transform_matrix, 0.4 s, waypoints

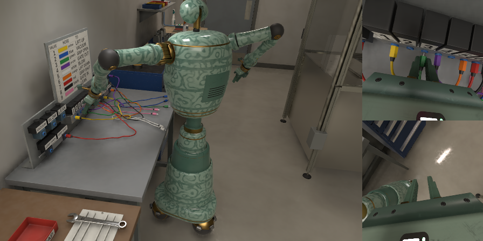R 105 -483 152, 49 0 -87, 1 -100 0, 26. L 282 589 107, 35 35 -87, 70 -71 0, 16. Base. Camera -1145 1042 827, 68 -56 -47, -61 -79 5
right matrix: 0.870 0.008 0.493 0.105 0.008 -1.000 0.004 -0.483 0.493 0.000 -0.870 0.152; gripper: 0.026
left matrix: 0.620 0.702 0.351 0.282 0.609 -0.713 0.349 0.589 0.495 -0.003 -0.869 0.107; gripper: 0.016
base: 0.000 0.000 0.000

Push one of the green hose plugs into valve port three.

right matrix: 0.870 0.008 0.493 0.105 0.008 -1.000 0.003 -0.482 0.493 0.001 -0.870 0.153
left matrix: 0.619 0.701 0.355 0.293 0.605 -0.714 0.353 0.600 0.501 -0.004 -0.865 0.108; gripper: 0.000
